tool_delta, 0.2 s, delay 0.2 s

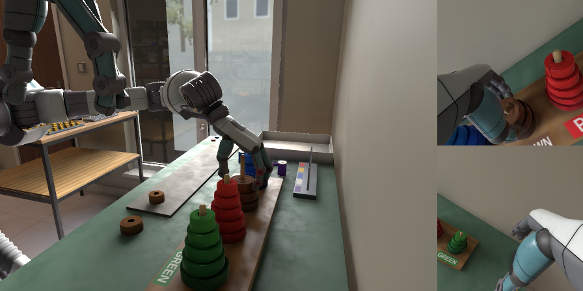R -174 32 315, 0 100 0, 94 0 -34, 119, tips 21 -14 152, 30 130 154, 6 130 155. L 56 302 678, 0 100 0, -94 0 35, 60, tips 22 -18 153, 30 -97 155, 6 -99 155. Base. Camera 1246, 0 29 96, 100 1 0

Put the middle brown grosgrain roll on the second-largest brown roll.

R500500500t500500500i500500500m500500500 L501500493500500500504t500503500i500497500m500497500 B500500500
